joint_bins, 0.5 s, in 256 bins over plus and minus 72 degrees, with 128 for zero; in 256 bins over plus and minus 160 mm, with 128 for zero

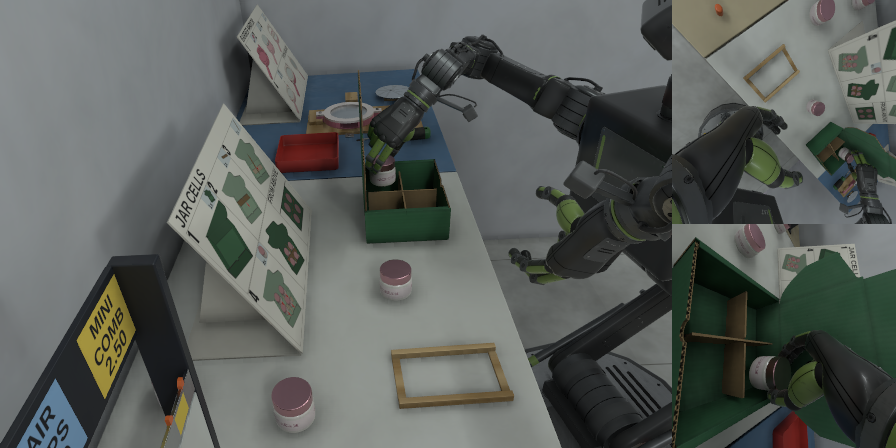R joints 116 71 -95 124 74 -70 10, 463 -281 924, 30 -35 -89, 78 63 1, 48, tips 15 13 124, 24 77 125, 7 76 125, -10 43 56, -22 42 51. L joints 104 71 -68 110 126 -83 126, 395 188 1046, 0 -97 -26, -36 -24 90, 72, tips 15 -3 125, 24 -90 125, 6 -90 125, -10 -40 66, -21 -39 60. Torso joints 234. Base. Camera 750 700 1453, -15 -82 -56, -97 22 -7

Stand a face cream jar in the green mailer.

118 131 124 132 114 136 134 88 128 128 128 128 128 128 128 128 128 128 128 128 128 128 128 128 128 128 128 128 128 128 192 128 128 128 128 128 128 128 128 128 128 128 128 128 128 128 128 128 128 128
